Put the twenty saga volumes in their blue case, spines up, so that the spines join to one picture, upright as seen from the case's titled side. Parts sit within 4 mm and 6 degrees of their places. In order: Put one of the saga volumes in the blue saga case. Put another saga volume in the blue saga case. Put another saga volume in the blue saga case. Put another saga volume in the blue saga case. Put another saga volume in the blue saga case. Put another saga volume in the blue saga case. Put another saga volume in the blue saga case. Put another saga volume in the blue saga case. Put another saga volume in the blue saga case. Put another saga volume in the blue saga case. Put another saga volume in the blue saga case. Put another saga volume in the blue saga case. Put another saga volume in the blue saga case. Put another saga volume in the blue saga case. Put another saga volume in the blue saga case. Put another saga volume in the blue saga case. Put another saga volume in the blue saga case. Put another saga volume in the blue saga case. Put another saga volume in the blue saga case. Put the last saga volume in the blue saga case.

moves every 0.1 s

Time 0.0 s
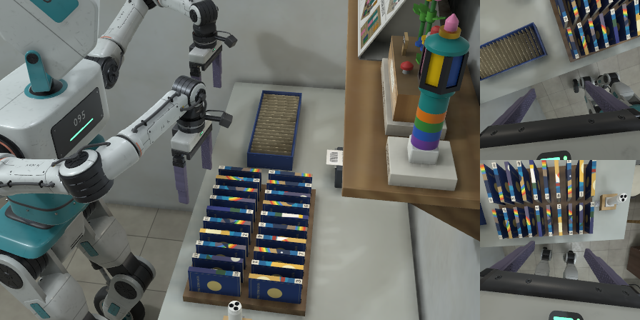C538 R465731527500600500465500406128e419676469 L468726619500600500465500406128e420666676

hold
B502500505
B508500517
B515500532
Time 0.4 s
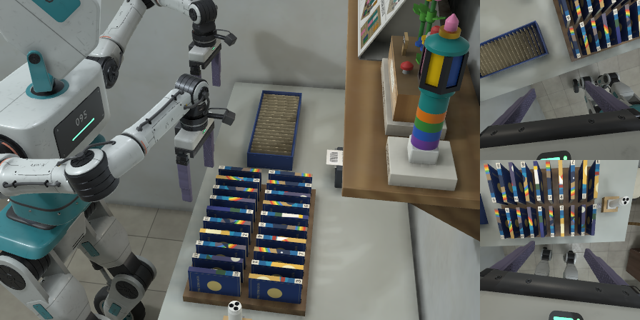C538 R467731530500600500468500405128e422676469 L467725622500600500469500405128e418666677

L501501501 B522501547
R501501501 B527502559
L500500501 B531502566
B532502568
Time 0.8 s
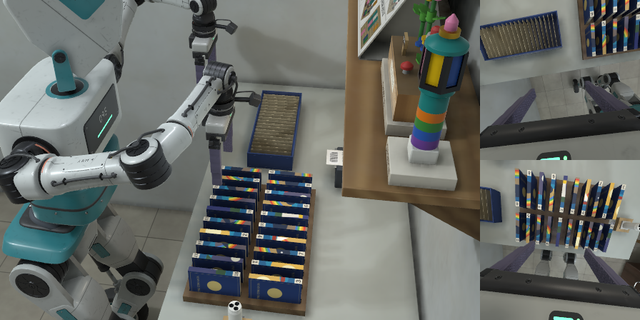C538 R483731547500600500486500401128e446676478 L466726638500600500486500401128e408667682

R500500500 B531502567
B528502561
B523501551
B517500537
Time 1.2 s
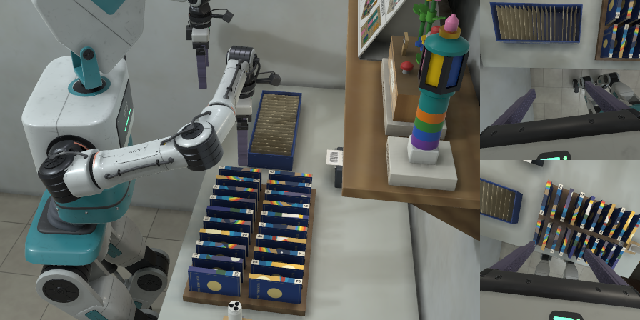C538 R494731566500600500503500400128e472676493 L462726652500600500504500400128e397667686

B510500522
R500499499 B503500506
R500499499 L500500499 B500500490
B499500476
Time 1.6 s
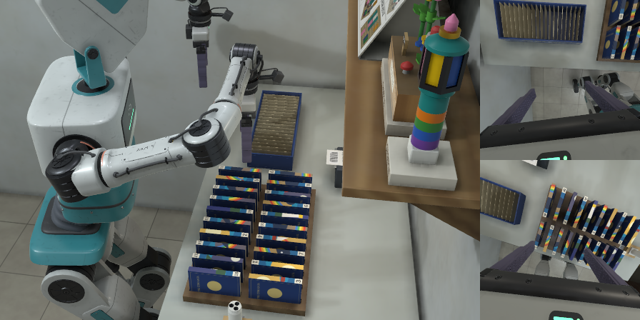C538 R496731566500600500504500400128e476676495 L463726652500600500504500400128e396667686

B500500464
R500501499 L501500500 B500500453
L501500499 B500500443
R500500499 B500500435
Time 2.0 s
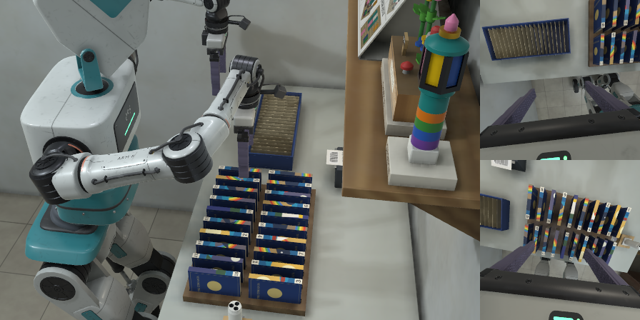C538 R496731549500600500488500401128e467676483 L477726639500600500489500401128e414666684

B500500430
R500500499 B500500426
B500500425
B500500427
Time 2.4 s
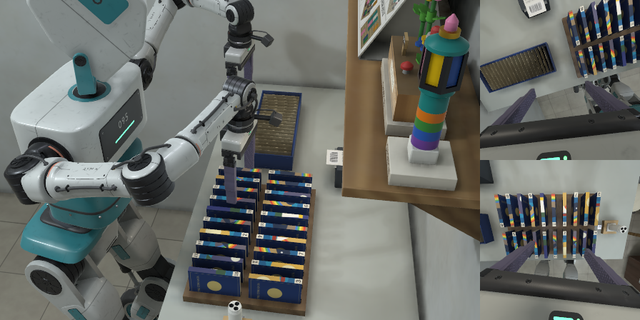C538 R492731524500600500466500406128e449676467 L494726616499600500467500406128e442666674

B500500431
B500500437
B500500445
B500500455
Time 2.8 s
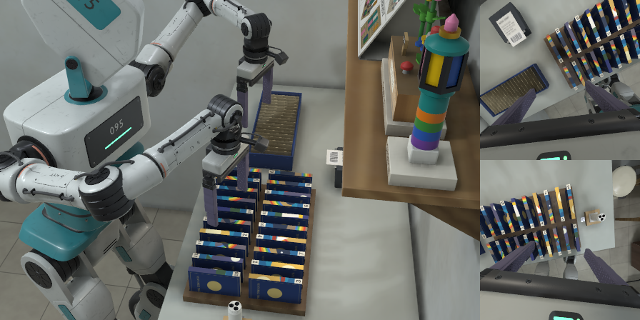C538 R484731505500600500450500414128e431676456 L503726596499600500450500413128e464666661

B500500467
R501500501 L500500501 B500500480
hold
L500500502
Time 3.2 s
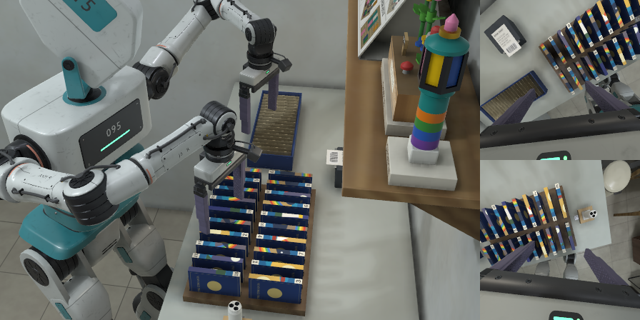C538 R482731500500600500445500416128e424676454 L505726590500600500446500416128e471666656

R500500501
L500500500
hold
hold
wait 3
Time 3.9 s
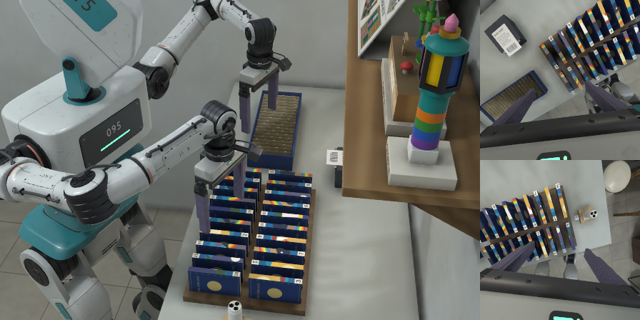C538 R482731501500600500446500416128e425676454 L505726590500600500446500416128e471666656

L501501501499500500500
L502501501498500501500
L503501502496500501500e498508505
L504502502495500501500e497511507
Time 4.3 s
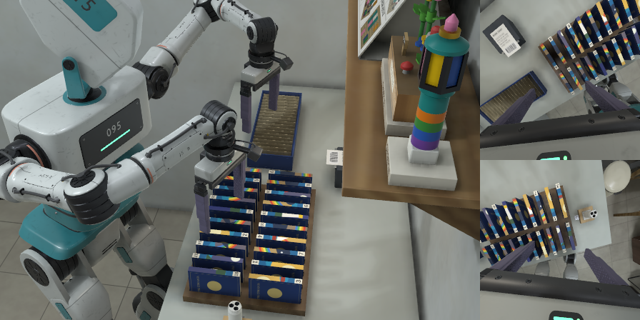C538 R482731501500600500446500416128e425676454 L506726591499600497446497416128e470669658

L504503502494501501500e498514507
L504505501494502501500e499517508
L505505499493502501500e500519507
L505506497492503502500e502523506
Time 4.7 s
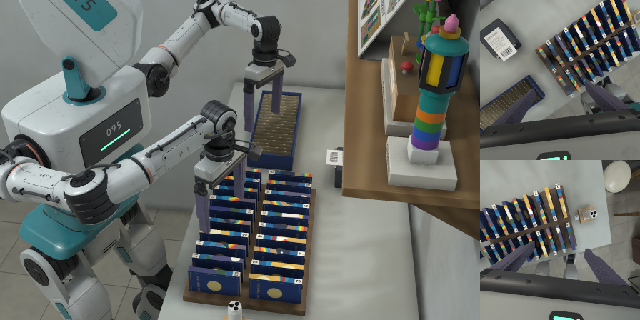C538 R482731501500600500446500416128e425676454 L508728591497599487444487418128e470676661

L505508495491504502500e503526505
L506509492490506502500e505528503
L505509487490508502500e508528500
L505509483490509502500e512528496
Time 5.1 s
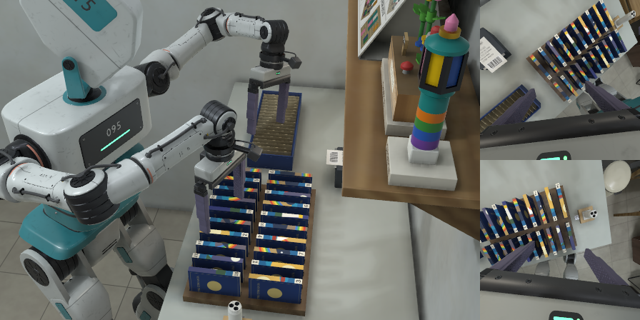C538 R482731501500600500446500416128e424676454 L510731587491596473438474426128e472688662

L504508479490510501500
L503507474490512500500e516528490
L502507470491514499500e521529484
L502505467492515499500e522521481
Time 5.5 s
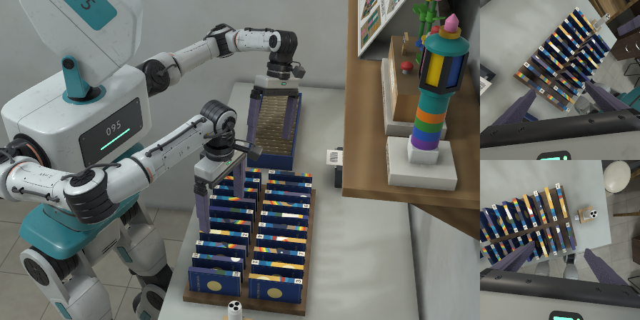C538 R482731501500600500446500416128e425675454 L511735576485591461426463444128e479701658

L500503466494517498500e523513478
L498502465495518497500e524509474
L497502465497519497500e524505472
L496501467498519496500e523498471
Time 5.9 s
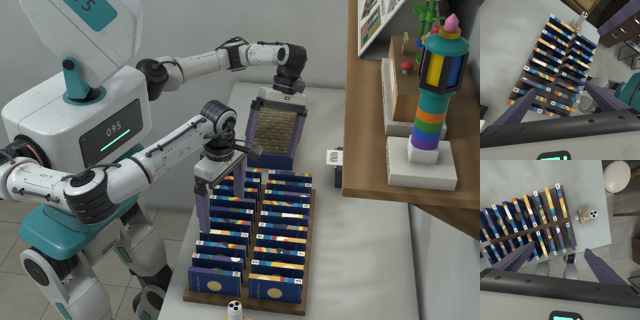C538 R482731501500600500446500416128e424676454 L511736561476589460413463469128e490705646

L496498468500519494500e522493470
L496497470501519493500e520489470
L497496473503519493500e518484470
L498495477504518492500e516481470
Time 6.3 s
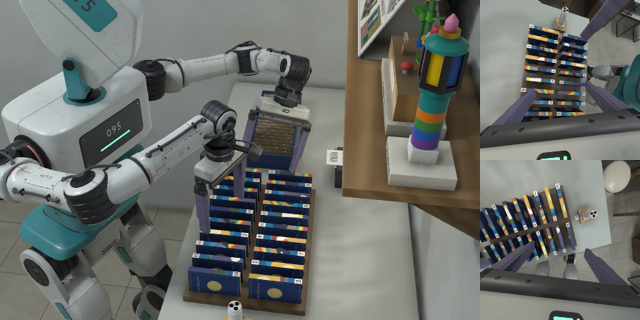C538 R482731501500600500446500416128e424676454 L509735548474592470404471495128e499701633

Re500499500 L499494480504516491500e512479472
L500493483505515490500e509477475
L502492486506514490500e507475475
L504492489506512491500e504475479
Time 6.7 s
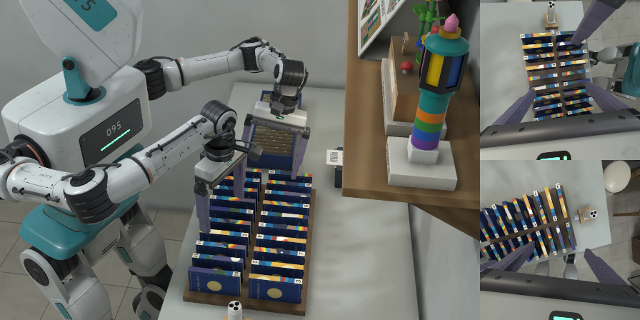C538 R482731501500600500446500416128e424675454 L509732540482597483403484517128e503691621

L505492492506510491500e502476481
L506491494506509491500e500477484
L506492496506507492500e499478485
L505492497505506493500e498481488
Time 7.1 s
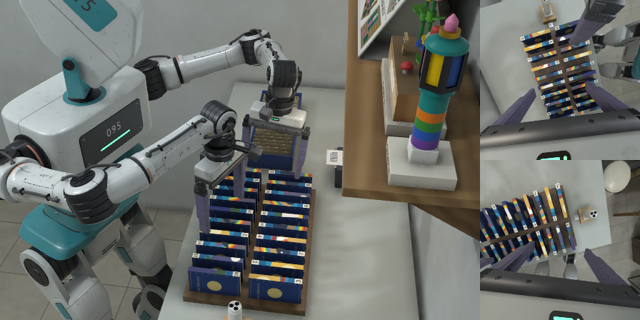C538 R482731501500600500446500416128e424675454 L512728537493600494405495529128e504680613

L505493498504505494500e498485491
L505494499503503496500e498488493
L503496500503502497500e498491495
L502498500e499495497
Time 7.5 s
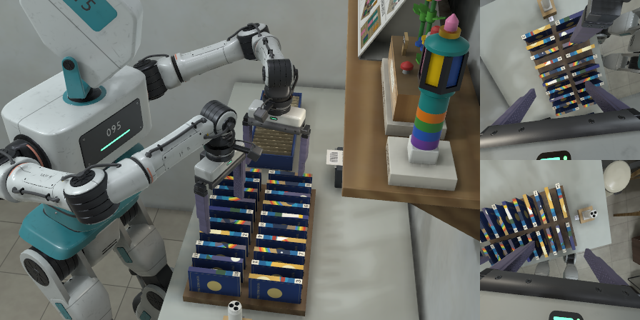C538 R482731501500600500446500416128e424675454 L514726537499600500406499535128e503675610

L501499500500501499500
hold
L500500500500500500500
hold
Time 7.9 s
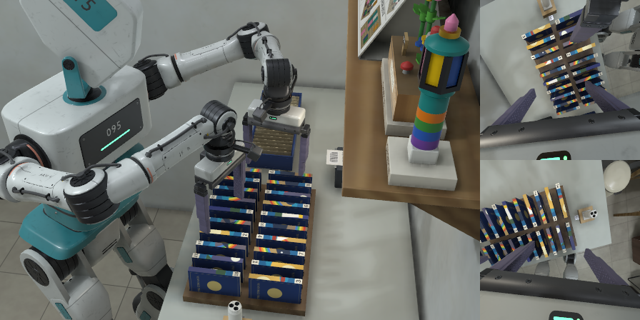C538 R482731501500600500446500416128e424675454 L514726537500600500406500535128e503674610

R499500499500500500460 L500500499500500500460
R495500497500500500460 L500500494500504500460
R488500493500500500460 L501501487500510500460
R476500484 L504506474500519500500
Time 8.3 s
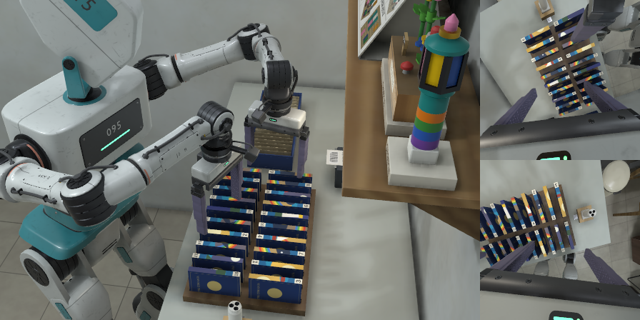C538 R480731499500600500446500416128e423675451 L514726534500600500409500542111e503674607

R465500476 L506512461500528500460
R454500469500500501460 L508526449500536499460
R445500465500500501460 L510540441500543499461e499517444
R441500463500500501460 L510552437500546499500e494522440
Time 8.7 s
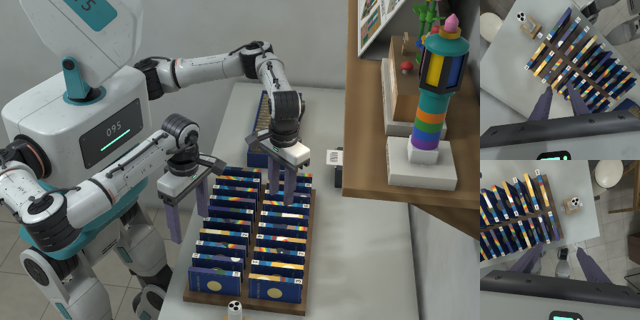C538 R461731487501600500446500416088e407677436 L518737514499600501442499582032e504679586

R441500462500500501460 L510557436499546499500
R441500462e437506472 L509557443499541499500
R441500463500500501463 L508552452499535499500
R440504463 L506538466499525498500
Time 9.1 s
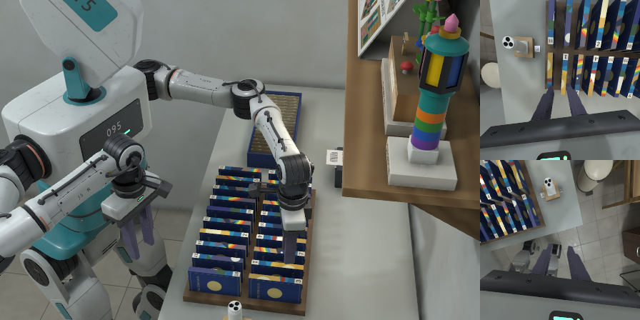C538 R435731470502600500446501416032e379681423 L521760489499600501500499600032e496692559

R440510462 L504524479499515498500
R441521462500500502500 L503511490499507499500
R443530463 L502504496
R448535467
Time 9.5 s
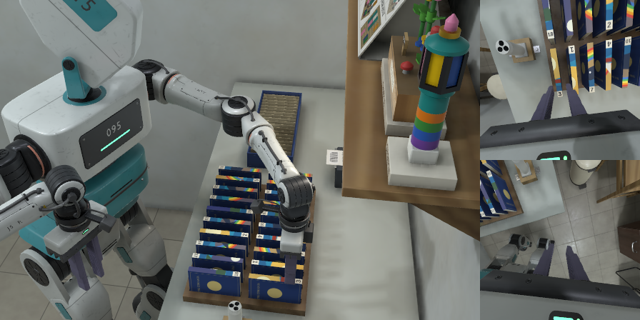C538 R410740454501600500445501416032e344691422 L522767484500600501514499599032e492697552

R455535472
R468527480
R481517487
R492508494
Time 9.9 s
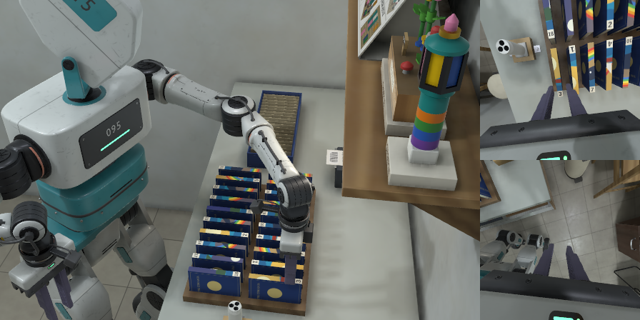C538 R396751445501600500446501416032e322696431 L522767484500600500514499599032e492697552

R497502498
hold
hold
L499507499500501500500
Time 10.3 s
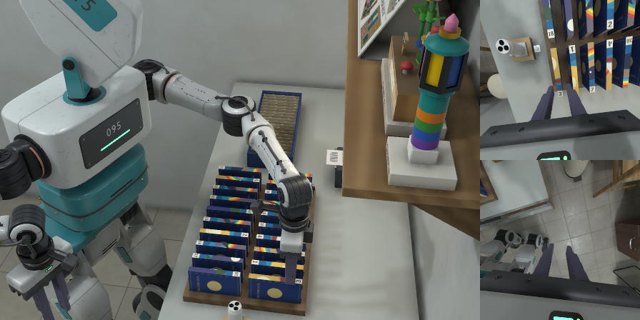C538 R395752444500600500446500416032e322697432 L522767484500600500514500599032e492697552

L498513498
L498515499
L500513499499500500500
L500509500
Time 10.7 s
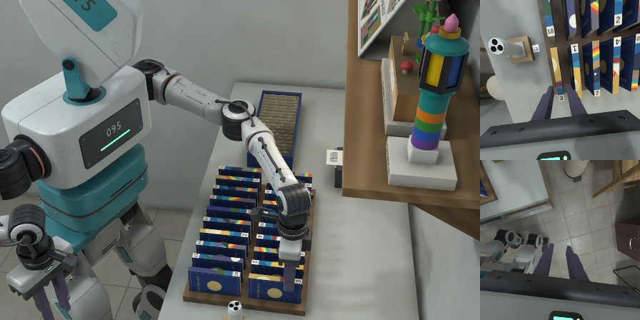C538 R395752444500600500446500416032e322697432 L522773483500600500515500599032e492700552

L500505500
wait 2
L500500500
L500500500500500500468
hold
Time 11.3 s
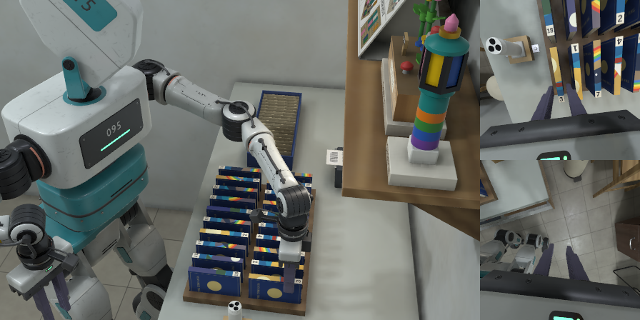C538 R395752444500600500446500416032e322697432 L522774483500600500515500599032e492700552

hold
hold
hold
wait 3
L500495500
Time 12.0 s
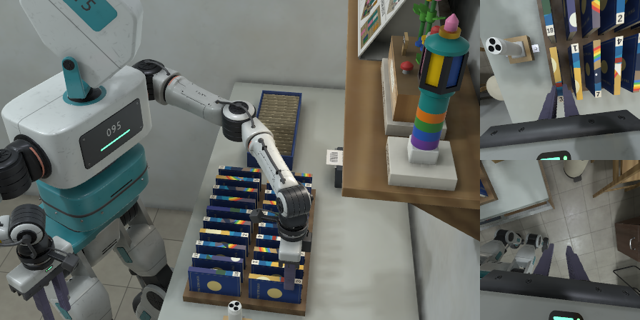C538 R395752444500600500446500416032e322697432 L522774483500600500515500599014e492700552

L500488500
L500476500
L500466501
L500459500e498476499
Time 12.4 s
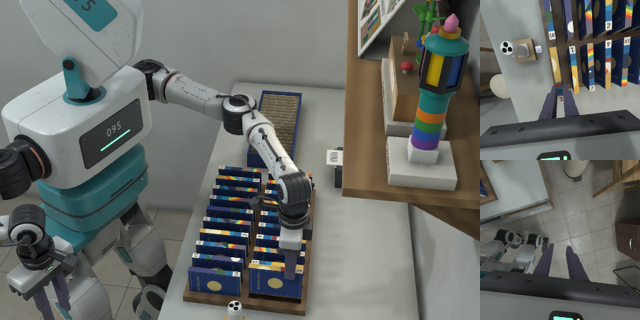C538 R395752444500600500446500416032e322697432 L522762483500600499515500599014e492696553

L500457500
R500500500 L499458500
L499463500
L500474500
